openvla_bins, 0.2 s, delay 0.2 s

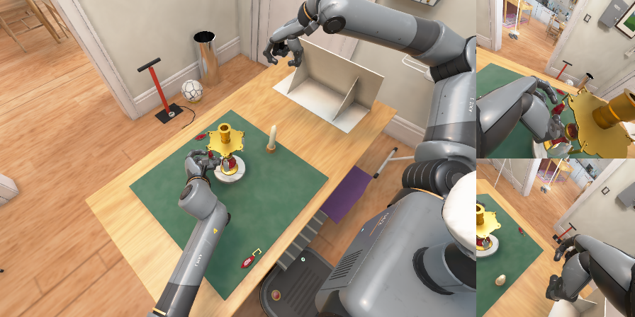R 136 -284 674, 14 57 81, -81 -41 42, 16, tips 17 23 107, 26 69 109, 6 44 74, -13 40 66. L -89 -7 737, 52 -35 78, 86 25 -45, 11, tips 17 -27 108, 26 -65 110, 6 -44 75, -13 -40 66. Camera 762, -3 -54 -84

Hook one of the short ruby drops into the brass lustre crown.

128 128 128 128 128 128 43 128 128 128 128 128 128 128 128 128 128 128 128 128 127 127 130 132 137 30 128 128 128 128 128 128 128 128 128 128 128 128
